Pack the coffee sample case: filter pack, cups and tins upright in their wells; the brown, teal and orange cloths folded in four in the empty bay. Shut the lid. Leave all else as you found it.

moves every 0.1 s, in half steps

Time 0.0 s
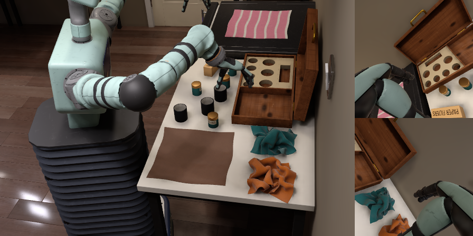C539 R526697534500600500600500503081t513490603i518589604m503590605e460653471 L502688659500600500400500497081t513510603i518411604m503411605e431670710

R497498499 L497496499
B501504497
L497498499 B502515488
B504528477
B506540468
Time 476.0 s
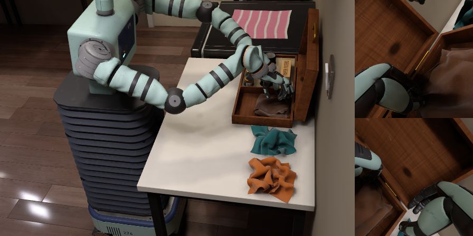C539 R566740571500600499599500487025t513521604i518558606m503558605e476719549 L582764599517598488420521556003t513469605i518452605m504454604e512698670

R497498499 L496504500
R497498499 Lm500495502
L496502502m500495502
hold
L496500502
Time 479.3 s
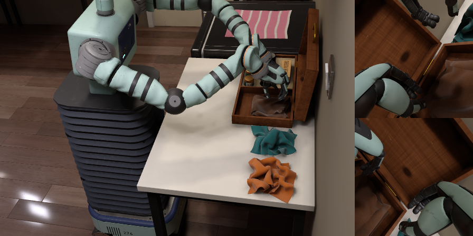C539 R566740571500600499599500487025t513521604i518558606m503558605e476719549 L576751602512599492419514556011t513472604i518449605m504449605e514688678

L495454516509500513500
L497456515509500513500t500505500i500495500m500495500e499470494
L497460517509500513500t500503500i500497500m500497500
L496466527506500508500t500503500i500496500m500496500
L494474537502500504500t500502500
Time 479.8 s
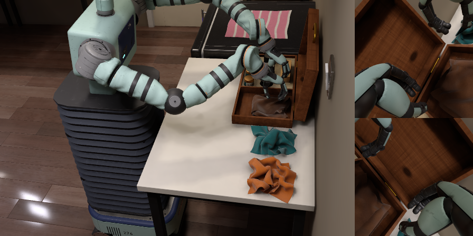C539 R566740571500600499599500487025t513521604i518558606m503558605e476719549 L576741607501600500418501557021t512477604i518444605m504444605e514679680

L496484536501500502500
L498492528
L498496514
hold
hold
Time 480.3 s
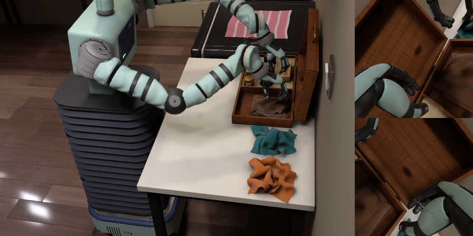C539 R566740571500600499599500487025t513521604i518558606m503558605e476719549 L576739613500600500418500557024t512479604i518442605m504442605e514678685

hold
hold
B499497500
B496489500
B492478501
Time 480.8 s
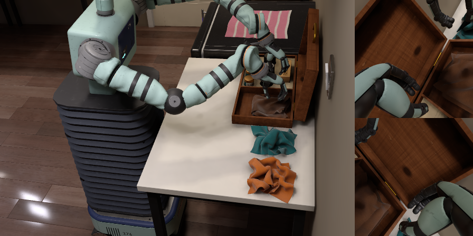C539 R565740570500600499599500487025t513521604i518558606m503558605e475719547 L575740612500600500418500557024t512479604i518442605m504442605e513678683

B488466501
B485456501
B482449501
B480444501
B480442501
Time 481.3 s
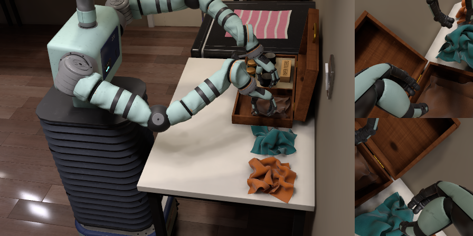C539 R550740547500600500599500487025t513521604i518558606m503558605e461719525 L560739589500600500418500557024t512479604i518442605m504442605e498678661

B480442501
B481445501
B483450501
B485458501
R501496506500500500500 B488467501
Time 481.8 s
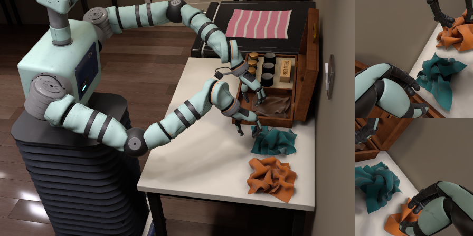C539 R534740522500600500599500488025t513521604i518558606m503558605e446719500 L544739563500600501417500556024t512479604i518442605m504442605e482678636

R500496509 B493479500
B497491500
hold
hold
hold
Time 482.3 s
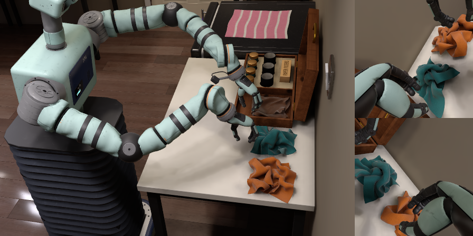C539 R532740518500600500599500488025t513521604i518558606m503558605e443719495 L542740560500600500417500556024t512479604i518442605m504442605e479678631

hold
hold
hold
hold
hold
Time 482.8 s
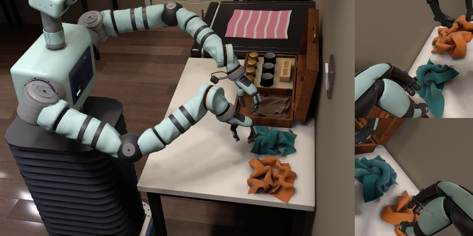C539 R532740518500600500599500488025t513521604i518558606m503558605e442719495 L541739559500600500417500556024t512479604i518442605m504442605e479678631

R500504509500496500500i500499500m500499500 L499504503
R504514516499490498500t500501500i500498500m500498500 L500514504t500501500
R508524525501486497500t500503499i500497499 L503526505499498498500
R511532535501482497500t500501500i500498500 L506534508498498496500
R514538540501478497500t500502500i500498500m500499500 L509538509
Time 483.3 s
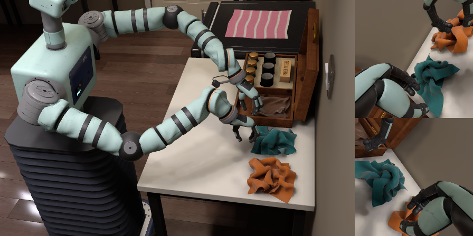C539 R534745523501600500600499498021t513523604i518556605m503557605e443719497 L543745560501600500417501555025t512479604i518442605m504442605e479682631

R517540541500476496500t500506499i500496499m500498499 L510540511498498496500i500499500m500499500
R517540541500476496500t500499501i500499500m500499500 L507540510
R513538538500476496500t500504499i500496499m500497499 L506538508498498496500
R509532527501484497500t500498501i500502501m500500501 L503534505
R507528514502492499500 L500528504
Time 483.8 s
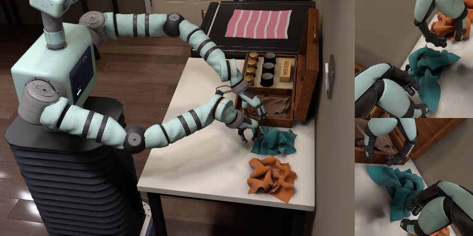C539 R539757534504600500598496519016t513525604i518553605m503554605e445718504 L546757563503600498416504554026t512479604i518441605m504441605e479690630

R504524507 L498526501
R504522503 L497526499
R504522503 L496524500
R505518502 L496520502
R505514502 L496514500
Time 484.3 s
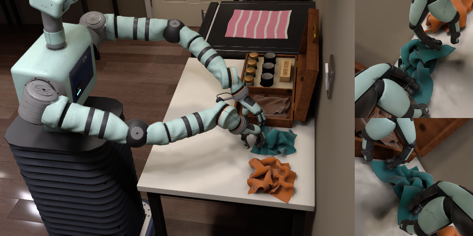C539 R542764535504600501598496520019t513523605i518555606m503555606e446716509 L546764563503600498416504554026t512479604i518441605m504441605e478695628

R504508503 L497510499
R504506500 L497506499
R503504501 L496504500
R500502500 L496504500
R498500501
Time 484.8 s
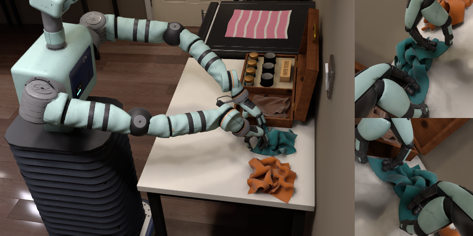C539 R544767535504600501598496520019t513523605i518555606m503555606e449710516 L546768563503600498416504554026t512479604i518441605m504441605e478697627

L496498500
hold
hold
hold
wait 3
L496496497
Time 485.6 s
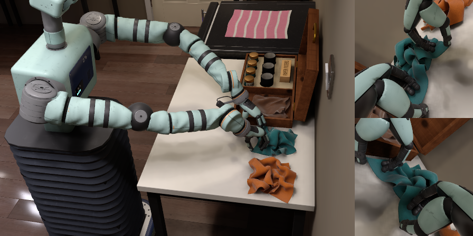C539 R545768536504600501598496520019t513523605i518555606m503555606e450708518 L546768563503600498416504554026t512479604i518441605m504441605e478697627

hold
hold
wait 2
R490498498 L496498500
R492500497 L496500500
R493502499
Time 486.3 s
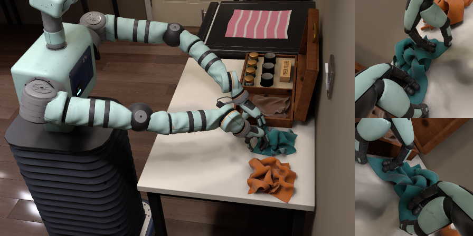C539 R545768535504600501598496520019t513523605i518555606m503555606e450707518 L546768563503600498416504554026t512479604i518441605m504441605e478697626

R491502500 L496498500
L496500500
Rt501500500
Rm500500499 L497500499t501501500
L497502499
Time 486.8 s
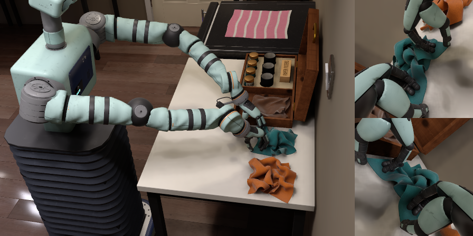C539 R545768536504600501598496520018t512524604i518555606m503555605e450705520 L546768562503600498416504554026t512480604i518441605m504441605e478698626

R493500499 Lt501501501
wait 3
Rt502499500
hold
Lt502502500
Rt502498501
Rt501499500i500498499 Lt501500500i500501500m500501500
R493502499t501507498i500493498m500498499 Lt501493499i500504500m500502500
Rt501515495i499489496m501495498 Lt502484496i500509498m500504499
Rt502522492i499486495m501493497 Lt503475492i499514496m500507498
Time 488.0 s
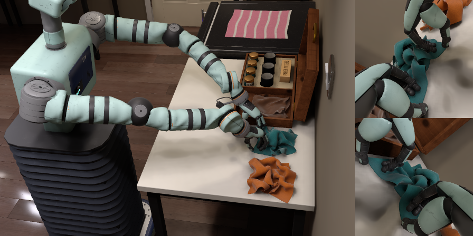C539 R544769536504600501598496520009t513530602i518549604m503553604e450705521 L546768563503600498416503554019t513475604i518445605m504443605e478698626

R495498498t502516494 L498500501i499513496m500507498
R493498499t501508497i500495498m500497499 Lt500493498i500505499m500504499
R490498498t501504499i500496499m500499501 L496498502t499507504i500497502m500500501
R490500498t501502500i500497500 L496500500t499509504i500496501
Rt500499501i500498500 Li500497501
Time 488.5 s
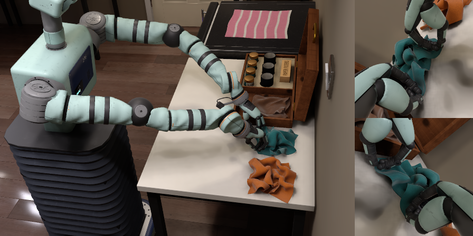C539 R544769536504600501598496520000t513538601i517545603m504549603e450705521 L546769563503600498416504554002t513465602i517452604m504448604e478698626

Rt500497502i500499501m500500501 L497502499t500505502
Rt500496502i500500501 Lt500511502i501493502m500496502
R492504497t500496502i500501501m500501501 Lt500512502i501491502m500495502
R495498498500500500500m500500501 L497498499t500514502i501491502m500495502
Rt500498501 Lt500512501i500493501m500496501
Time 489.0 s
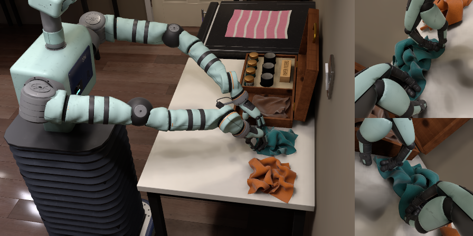C539 R544769536505600501598495520000t513535602i517545604m504549604e450705521 L546768562503600498416504554018t513475604i518444605m504445605e478698626

Lt500509501m500497501
hold
Ri500499500 Lt499504501
Rt500498501i500500501 Li500501500
Rt500497501i500501501 L496500502t499504501m500497500
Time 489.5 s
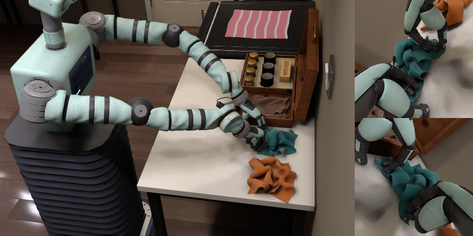C539 R545769536505600501598495520000t513534603i517545604m504548604e450705521 L546768562503600498416504554026t513480605i518441606m504443606e478698626

L498496501502500504500
L500492500503500505500t499505501m500496500
Rt500497501 L503490496502500504500t500503500
L504492495t500498500i500499500m500500499
Rt500497501 L504496495t500496499
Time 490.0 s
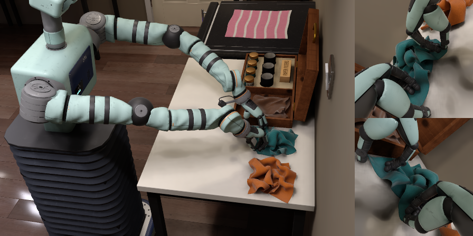C539 R545769536505600501598495520001t513533603i517545605m504549605e450705521 L547767562500600500416500554031t512484605i518442606m503439606e478698624

L503500496m500502500
L499504498t500498499
L497504499
Ri501502500 L496502500
L496500500
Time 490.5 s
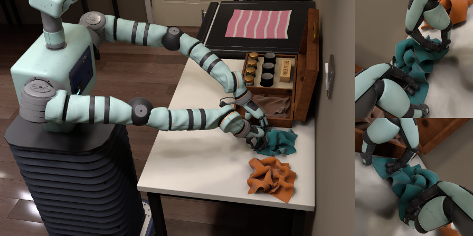C539 R545769536505600501598495520002t513533603i518546605m504549605e450705521 L548768562501600499416501554027t512481604i518441606m503441605e477699622

hold
hold
hold
L496502500m500499500
hold
Li500499500
hold
Li500498500
L496500500
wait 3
Lt500499500i500501500m500501500
Lt501493499i500504499m500502499
Lt500499500i500501500m500502500
Lt500496500i500502500m500501500
Lt501488497i500508498m500504499
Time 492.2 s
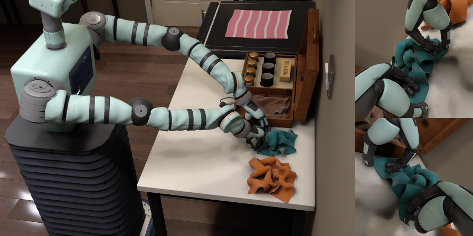C539 R545769536505600501598495520002t513533603i518547605m504549605e450705521 L548768561501600499416501554022t513478604i518443605m503443605e477700622

Lt502479493i500514496m500507498
L496502502t503475490i499517494m500509497
Lt502481491i499513495m500509497
Lt501489495i500509497m500506499
L496498500t502493497i500508497
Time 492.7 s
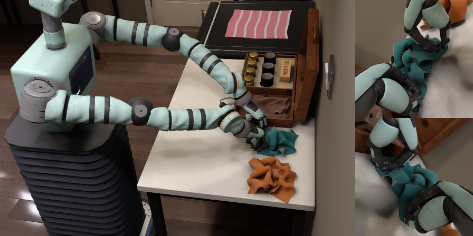C539 R545769536505600501598495520002t513533603i518547605m504549605e450705521 L548769562500600499416501554000t513459599i517453602m503453601e477700622

L496500500t502496499i500507498m500501501
Lt501500501i499504500m500500502
Lt501502502i500502501m500499502
Lt500503502i500501501
Lt501500501i500502500m500500501
hold
Lt501492497i500506498m500502499
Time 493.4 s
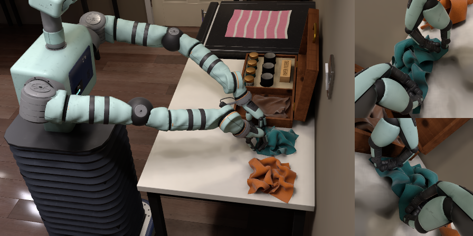C539 R545769536505600501598495520002t513533603i518547605m504549605e450705521 L548769561501600499416501554000t513463602i517455604m503454604e477700622

Lt503482491i499513494m500506497
Lt503479489i499515493m500507497
hold
L496502502503500501500i500515492m501504498
Lt505483490i500516492m501505498
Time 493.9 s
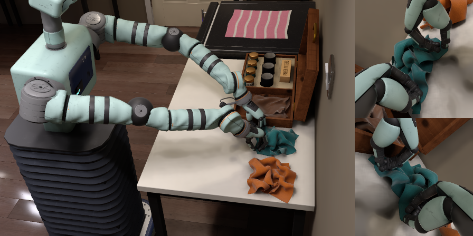C539 R545769536505600501598495520002t513533603i518547605m504549605e450705521 L548769562500600500416500554000t512458600i518456603m503457603e477700622

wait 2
Lt505483490
Lt505482490
hold
L496498502i500516492
L496494502t505484491i500515493
